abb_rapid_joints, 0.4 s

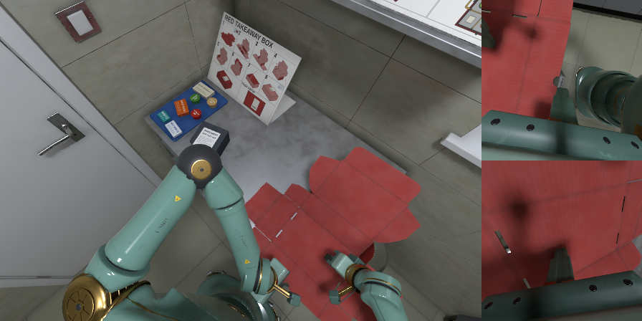R joints 31 50 -33 126 90 -97 92, 426 -187 866, 23 40 -89, 14 89 43, 0. L joints 119 -4 -122 128 72 -46 53, 275 -77 884, 7 -37 -93, -96 23 -16, 0. Torso joints 289. Base. Camera 253 7 1670, 38 26 -89, 51 -86 -4
T_ROB_R: MoveAbsJ [31.2,49.5,-32.6,126.5,90.3,-96.8,91.5], vmax, fine, tool0;
T_ROB_R: g_MoveTo 0.0;
T_ROB_L: MoveAbsJ [118.8,-3.7,-122.4,128.0,71.6,-45.8,52.8], vmax, fine, tool0;
T_ROB_L: g_MoveTo 0.0;
Set_torso [289.2];
Set_base [0.0,0.0,0.0];

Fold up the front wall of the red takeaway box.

T_ROB_R: MoveAbsJ [30.1,48.7,-33.0,125.4,88.7,-96.2,90.3], vmax, fine, tool0;
T_ROB_L: MoveAbsJ [112.4,-6.1,-128.3,126.0,55.5,-47.8,62.5], vmax, fine, tool0;
T_ROB_L: g_MoveTo 0.3;
Set_torso [290.5];
Set_base [0.0,-0.1,0.0];
